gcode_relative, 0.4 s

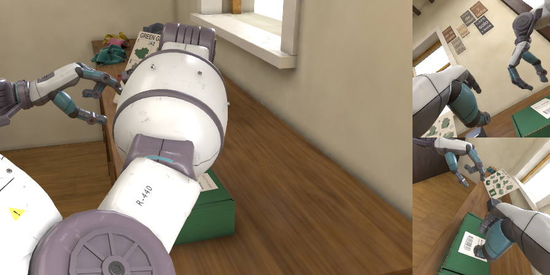R 635 -50 177, 4 0 -100, 37 93 1, 36, tips 21 30 153, 30 86 154, 6 86 154. L 578 160 225, 79 -23 -56, -54 15 -83, 38, tips 21 -18 153, 21 -98 155, 9 -54 93. Base. Camera 248 -772 535, 50 78 -38, 84 -54 -1

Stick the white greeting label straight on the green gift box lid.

T1 G91 G1 X12.5 Y-46.9 Z51.4 A-0.4 B-4.8 C-9.6 S36.0
T2 G91 G1 X0.0 Y0.0 Z0.0 A0.1 B0.2 C0.0 S37.9
